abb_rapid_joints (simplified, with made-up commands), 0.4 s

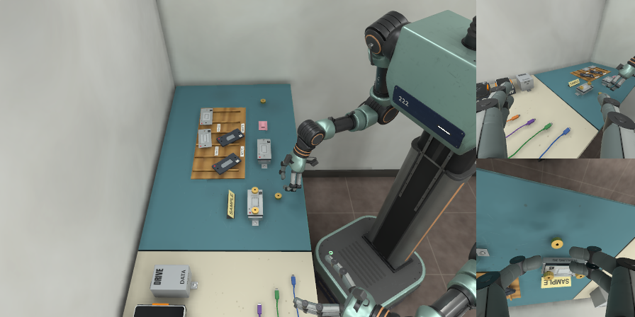R joints -20 -1 121 0 -77 -74, 396 -230 68, 39 1 -92, 25 96 12, 36, tips 0 -27 129, 12 26 130, -12 26 130. L joints 13 20 79 97 -72 7, 573 163 225, 37 -91 -18, -93 -38 0, 126, tips 0 75 145, 12 -74 147, -12 -74 147. Torso joints 818. Base. Camera 878 389 1095, -29 -60 -75, -88 47 -4
T_ROB_R: MoveAbsJ [-20.2,-1.1,120.7,-0.1,-77.5,-74.4], v10, fine, tool0;
T_ROB_R: g_MoveTo 36.2;
T_ROB_R: Set_thumb [0.0,-27.2,129.4];
T_ROB_R: Set_index [11.5,26.0,130.4];
T_ROB_R: Set_middle [-11.5,26.1,130.4];
T_ROB_L: MoveAbsJ [13.5,19.7,79.0,97.0,-72.5,6.6], v10, fine, tool0;
T_ROB_L: g_MoveTo 126.1;
T_ROB_L: Set_thumb [0.0,75.1,145.4];
T_ROB_L: Set_index [11.5,-74.1,146.5];
T_ROB_L: Set_middle [-11.5,-74.1,146.5];
Set_torso [817.9];
Set_base [0.0,0.0,0.0];

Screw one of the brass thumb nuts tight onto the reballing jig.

T_ROB_R: MoveAbsJ [-11.2,-1.6,112.1,-0.9,-86.8,-74.4], v100, fine, tool0;
T_ROB_R: Set_thumb [0.0,-27.0,129.1];
T_ROB_R: Set_index [11.5,25.8,130.8];
T_ROB_R: Set_middle [-11.5,25.9,130.9];
T_ROB_L: MoveAbsJ [13.5,19.7,78.8,97.0,-72.5,6.5], v10, fine, tool0;
